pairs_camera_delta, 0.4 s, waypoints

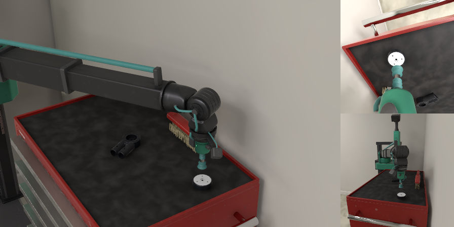R 84 141 1500, 1 85 53, -84 29 -45, 40. Camera 985, -1 -85 -53

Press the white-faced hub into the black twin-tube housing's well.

position x=+2 y=+36 z=+27 grip=-40
